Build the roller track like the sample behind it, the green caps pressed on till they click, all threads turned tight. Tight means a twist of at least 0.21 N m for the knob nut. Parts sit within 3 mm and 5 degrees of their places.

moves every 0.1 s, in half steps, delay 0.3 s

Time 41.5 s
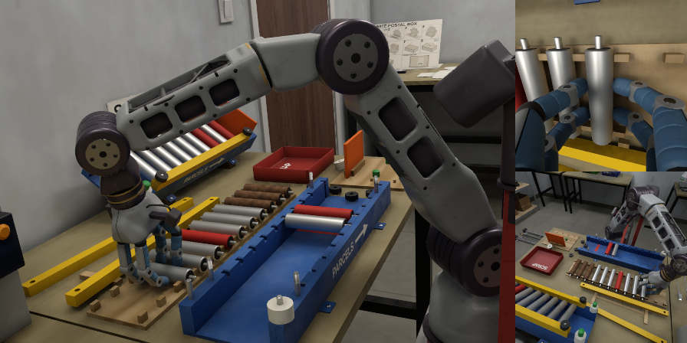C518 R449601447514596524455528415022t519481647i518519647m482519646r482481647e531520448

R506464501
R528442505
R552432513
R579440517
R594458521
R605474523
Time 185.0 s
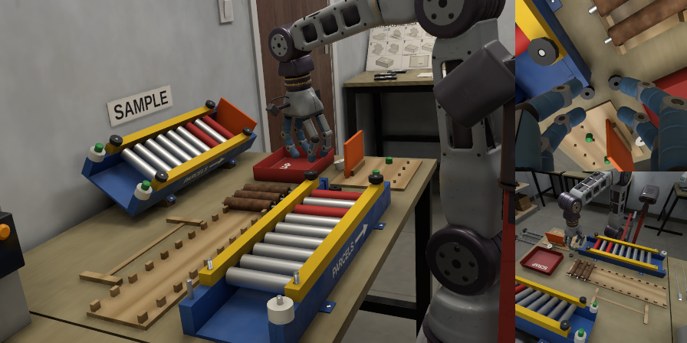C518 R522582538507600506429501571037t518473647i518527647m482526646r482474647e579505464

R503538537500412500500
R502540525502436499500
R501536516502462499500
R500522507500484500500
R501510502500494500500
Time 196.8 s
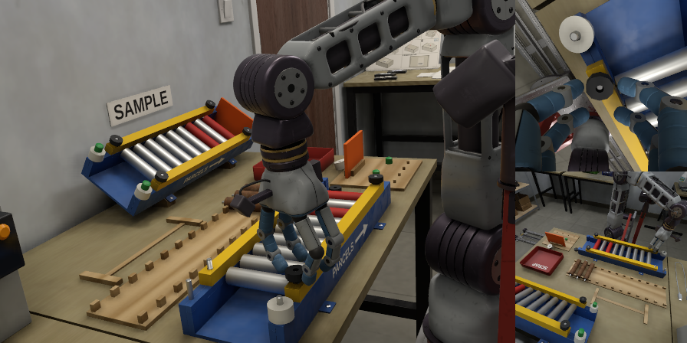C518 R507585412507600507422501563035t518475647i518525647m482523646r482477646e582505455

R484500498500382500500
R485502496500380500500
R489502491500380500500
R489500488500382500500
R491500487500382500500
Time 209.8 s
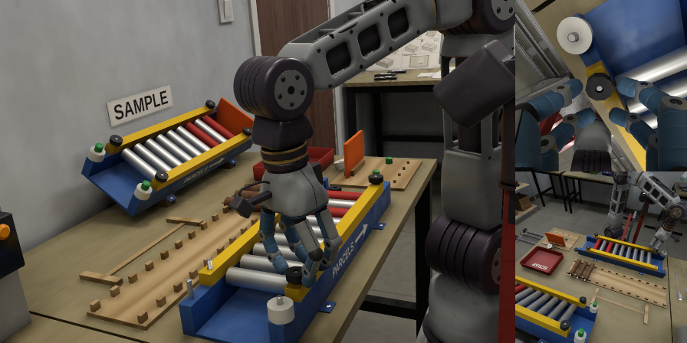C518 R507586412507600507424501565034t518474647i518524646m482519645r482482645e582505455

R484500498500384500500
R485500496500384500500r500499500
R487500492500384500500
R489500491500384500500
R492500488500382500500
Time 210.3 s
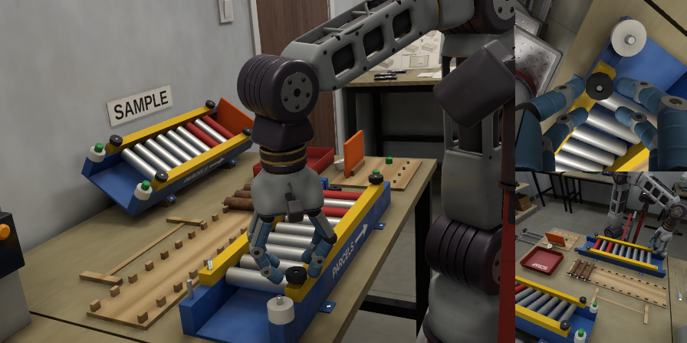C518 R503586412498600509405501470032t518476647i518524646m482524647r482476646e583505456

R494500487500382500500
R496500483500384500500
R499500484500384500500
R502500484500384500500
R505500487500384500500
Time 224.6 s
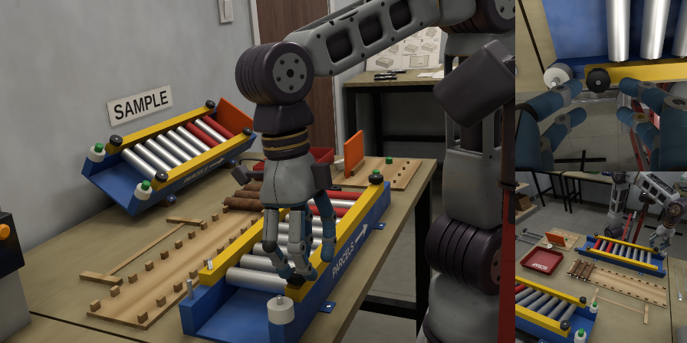C518 R509580410508600495548500588038t519473646i518527646m482526647r482474647e587505458

R520486595501462497500t500506499i500492499m500491498r500510498
R520490598501462497500t500501500i500499500m500499500r500499500
R520492598501460497500m500502501r500497501
R519494596502460496500r500495501
R519494596502460496500
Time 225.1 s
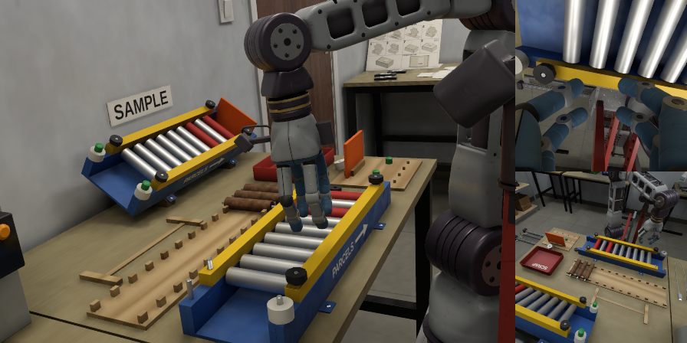C518 R514574432512599497519501598030t519477646i518523646m482521646r482480646e598505460

R519496596502462496500
R520498598502462496500
R519500596502460496500
R519502596503460498500
R519504596503460498500
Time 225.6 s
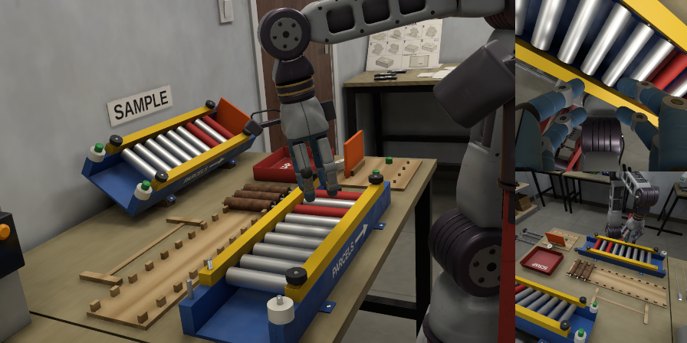C518 R519572457515599501485501599034t519475646i518525646m482525647r482475647e605506457

R519504596503462498500
R519506596503462498500
R519508596503460498500
R520510598503460498500
R520510598503460498500
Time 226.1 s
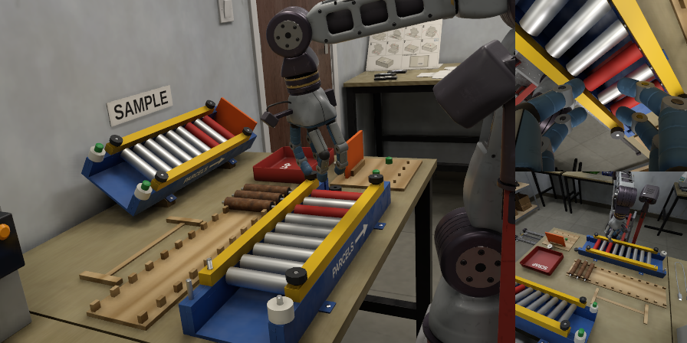C518 R524573482515599507452501588034t519475646i518525646m482525647r482475647e605507450

R519514596503462498500
R519516596505462497500
R519520596505460497500
R520524598504460499500
R518530599504460499500
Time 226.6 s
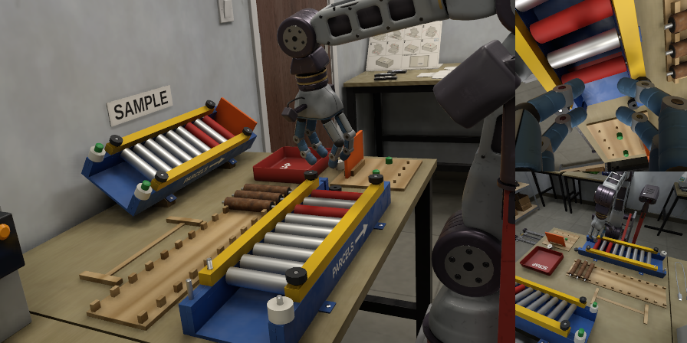C518 R530576507513598513426501567034t519475646i518525646m482525647r482475647e600506447

R517536597504462499500
R517550590504464499500
R515558576504468499500
R509556552504478499500
R502546528
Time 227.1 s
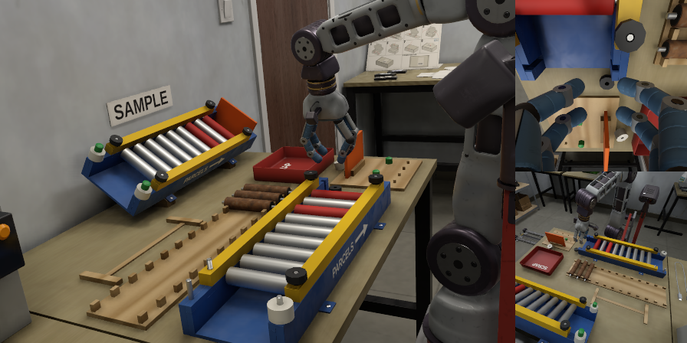C518 R535583531509598519408501538034t519475646i518525646m482525647r482475647e591505450

R501526509
hold
hold
R497500499
R497502499
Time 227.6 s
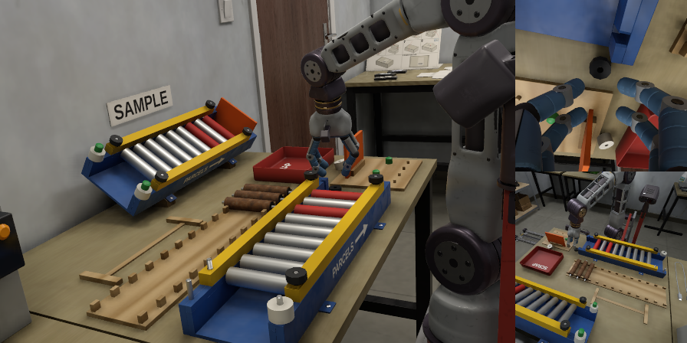C518 R537594540506597522403500526034t519475646i518525646m482525647r482475647e587505454

R500514500
R502528499
R500536500
R500536500500498500500
R500532500
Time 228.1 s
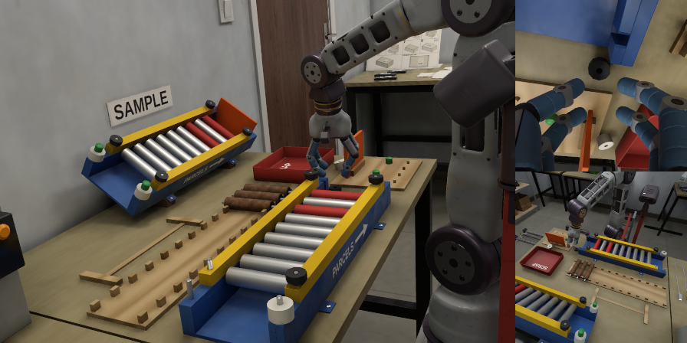C518 R537595540506597522403500526034t519475646i518525646m482525647r482475647e587505455

R500526500t500501500i500499501m500498500r500502500
R500516500t500505500i500496501m500495500r500505500
R500510500m500495500r500505500
Rt500505500i500494500m500495500r500505500
Rt500504499i500492498m500492498r500507498
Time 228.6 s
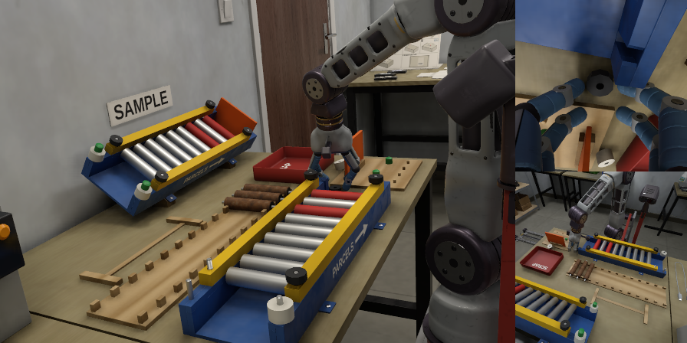C518 R537603540506597522403500525033t519476646i518525647m482524647r482476647e585505457

Rt500514495i500478492m500480492r500520492
Rt500522490i500467484m500470485r500530485
R500498500t500516493i500476490m500483492r500517492
R500482500t500509496i500487495m500501500r500500501
R499460498t500503499i500495499m500508503r500492503
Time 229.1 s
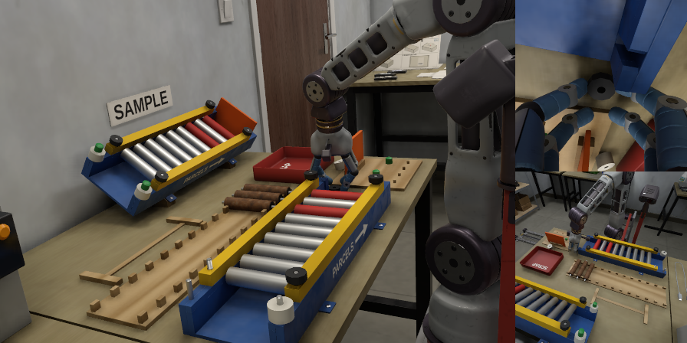C518 R537604540506597522403500525023t519481646i518520646m482508642r482492642e585505457

R496430491500494500500t500503499i500496499m500508503r500492503
R489410481500484500500
R478410457500466500500t500505499i500494499m500502501r500498501
R466424436500450500500t500506498i500491497m500498499r500502499
R460442419500438500500i500492497r500502499
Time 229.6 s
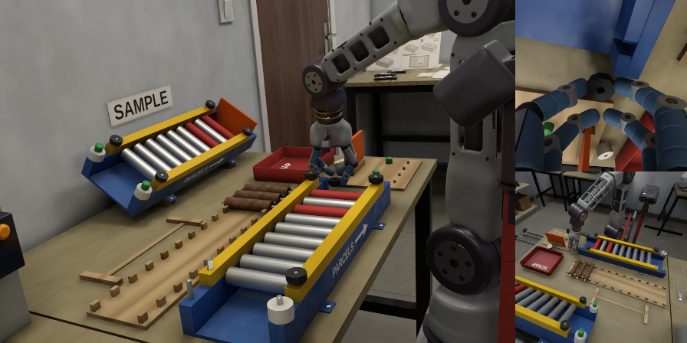C518 R536594539505597522403500523024t519480646i518521646m482512644r482488644e589505452

R457456415499434498500t500507498i500490497m500497499r500503499
R456468414499432498500t500508497i500489496m500496499r500504499
R454476413498432501500t500509496i500487495m500495498r500505498
R454482413498432501500t500510496i500485495m500495498r500505498
R455486412498432501500t500511496i500484495m500495498r500505498
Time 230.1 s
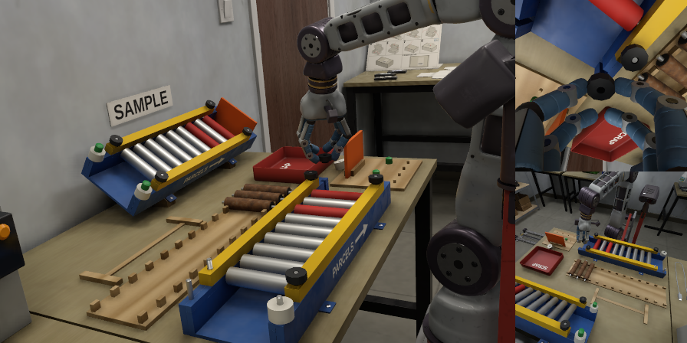C518 R527577521495597523403501475024t519480646i518520646m482511643r482489643e601506444

R456490414498432501500
R455494415497432499500
R455496415497432499500m500498499r500502499
R454496413498432501500
R454498413498432501500t500510497i500486495
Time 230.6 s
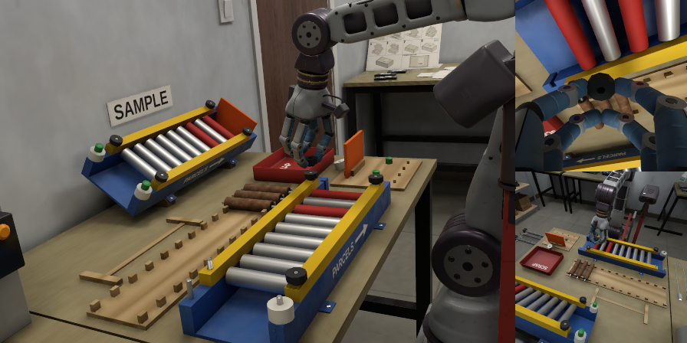C518 R515573499483597516434501425023t519481646i518520646m482506642r482493642e609508445

R453500416498432501500
R453502416498432501500t500509497m500499500r500501500
R453504416498432501500i500487496
R454504413500432500500t500508497i500488496m500501500r500499500
R455506415500432500500i500489496m500501500r500499500
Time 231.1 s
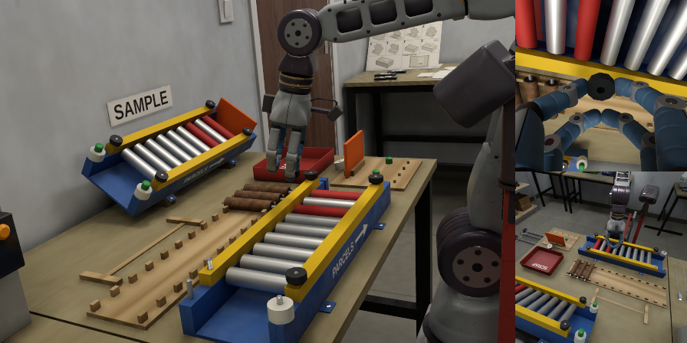C518 R503573477478597503489500401023t519481646i518520646m482506642r482493642e608507452

R455506415497432499500t500507497
R452508414497432499500
R452510414498432501500t500509497i500488496m500499500r500501500
R452512414498432501500t500511496i500486495m500497499r500503499
R451512417498432501500t500512496i500484494m500495498r500505498
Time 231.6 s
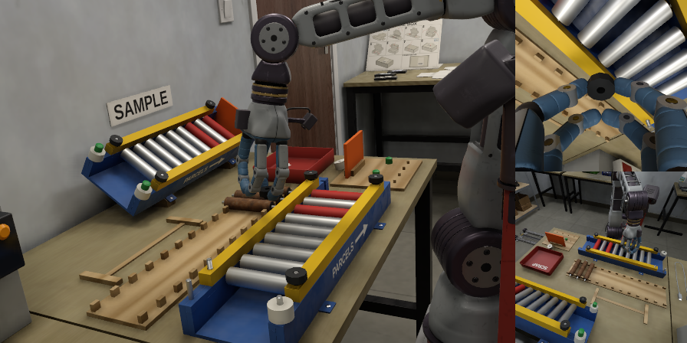C518 R491574455481598489547500412023t519480646i518520646m482508642r482492642e596505457

R450514415498432501500t500513496i500482494m500494498r500506498
R454516418498434501500i500483494m500495498r500505498
R457518423500440500500t500510497i500486496m500498500r500502500
R467518440500454500500t500508498i500489497m500501501r500499501
R478516460498468501500t500504499i500494499m500507503r500493503
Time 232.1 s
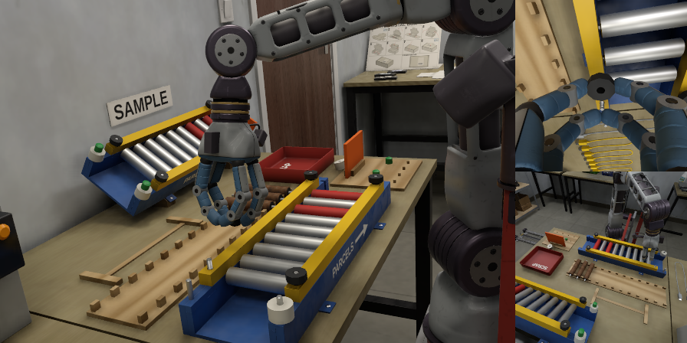C518 R479577432490597480589500454023t519481646i518520646m482506642r482493642e576505456

R489510481498484501500t500503499i500495499r500493502
Rm500506502
hold
hold
R498504501
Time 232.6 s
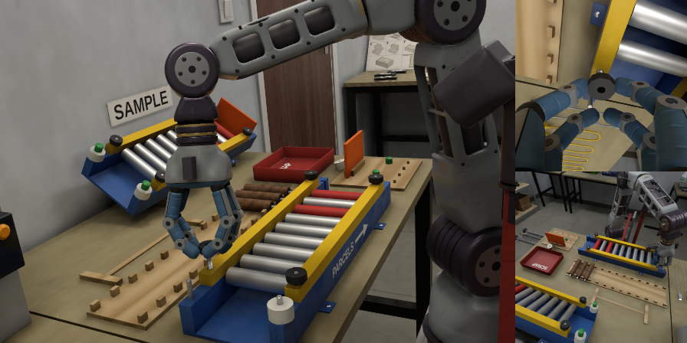C518 R473581421496597478599500484024t519480647i518521647m482512645r482487645e567506453

R498508501
R498512501
R500512500
R500514500
R500514500
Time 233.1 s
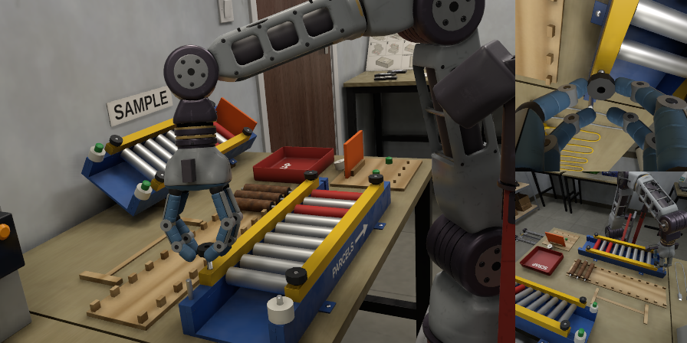C518 R472582421496597477599500484025t519480647i518521647m482514645r482486645e566506453

R500510500
R500506500
hold
Rt500504499
hold
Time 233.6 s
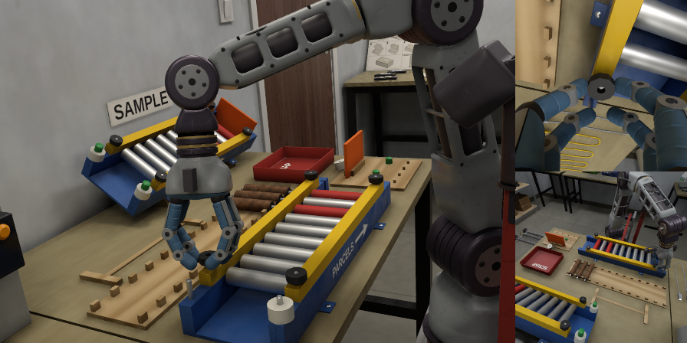C518 R472585421496597477599500483025t519480646i518521647m482514645r482486645e566506453

hold
R498502501500516500500t500505498i500492497m500498499r500502499
R497502502500534500500
R495500503500558500500i500492498
R493500504500578500500t500506498i500492498m500498499r500502500
R492500506500596500500i500491498m500498499r500502500
R491500508500604500500t500507498m500498499
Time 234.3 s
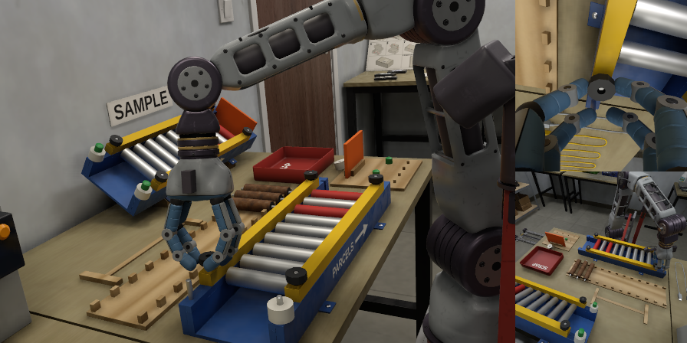C518 R472585421493597478595500468024t518481646i518521646m482512645r482487644e568506453

R494500509500608500500i500489497m500498499r500502499
R495500511500608500500t500508497i500488496m500497499r500503498
R498500511498606501500i500487496m500496499r500504498
R501500512500606500500t500509497i500486496
R502500511500608500500t500510497i500485495m500496499r500504499
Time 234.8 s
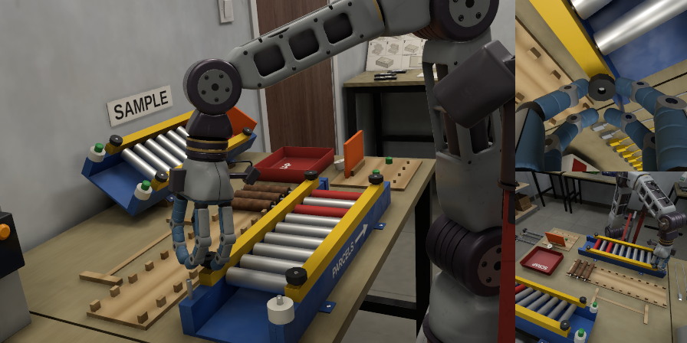C518 R470585424479597492538500407023t518481646i518521647m482510643r482490644e572505453

R502500511500610500500
R505500511500614500500t500509497i500486496m500499500r500501500
R508500509500618500500t500506498i500490497m500503501r500497501
R510502508500622500500t500505498i500493498m500505501r500495502
R511502505500622500500t500504499m500505502r500495502
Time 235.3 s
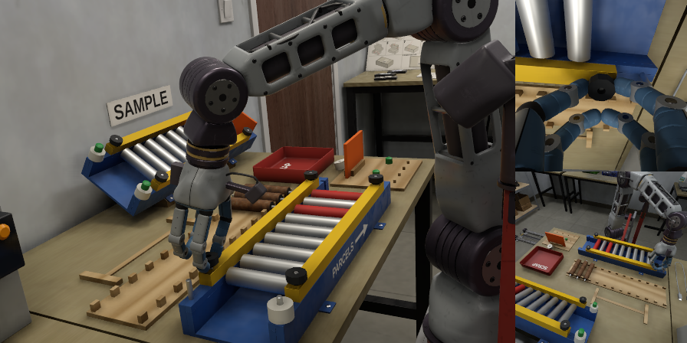C518 R470585427481597512447500415023t518481646i518520647m482507643r482493642e569506451

R512500504500622500500m500503501
R513500501500622500500t501507498i499491498m500499500r500501500
R512502497502622499500
R511502495502622499500t500506498i499493498m500500499r500500499
R509502492500622500500t500504498i499494498m500502500r500498500
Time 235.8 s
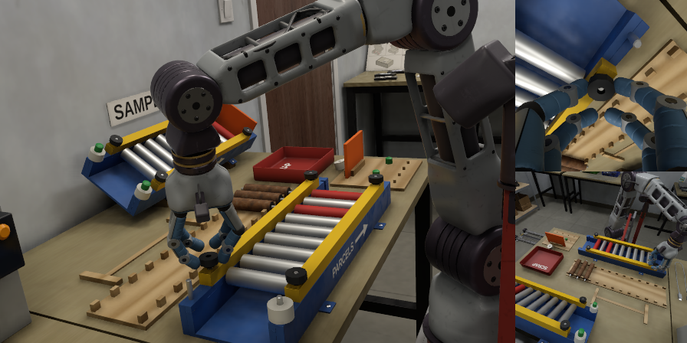C518 R473585429501597523400500504024t518481647i518520647m482511644r482488644e559508447

R508502490500622500500i499494498
R507500488500622500500t500506498i499493498m500500501r500500501
R504500488500622500500t500510497i499488496m500495498r500505498
R501500487500622500500t500512495i499484494m500491496r500509496
R497500488500622500500t500513495i499482494m500491496r500509496
